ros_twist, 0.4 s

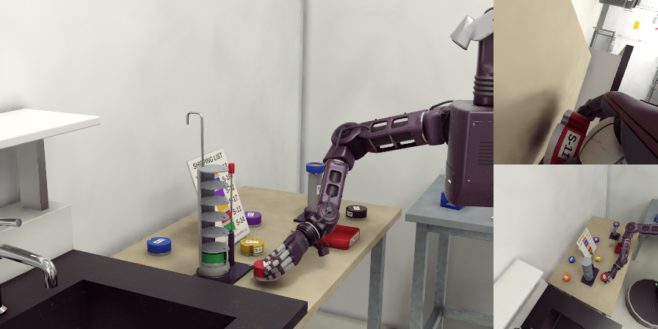R 539 29 40, 87 12 -48, -13 99 1, 61, tips 14 6 105, 18 80 106, 4 79 105, -12 106 95, -26 84 88. Base. Camera 391 1507 678, 13 -96 -24, -99 -14 0

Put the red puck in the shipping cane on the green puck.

twist: {linear: {x: 0.089, y: 0.073, z: 0.144}, angular: {x: -0.01, y: 0.00, z: -0.94}}
gripper: {position: 0.047}
thumb: {thumb_x: 0.000, thumb_y: 0.000, thumb_z: 0.000}
index: {index_x: 0.000, index_y: 0.000, index_z: 0.000}
middle: {middle_x: 0.000, middle_y: 0.000, middle_z: 0.000}
ring: {ring_x: 0.000, ring_y: 0.000, ring_z: 0.000}
little: {little_x: -0.003, little_y: 0.004, little_z: -0.002}
cmd_vel: {linear: {x: 0.000, y: 0.000}, angular: {z: 0.000}}
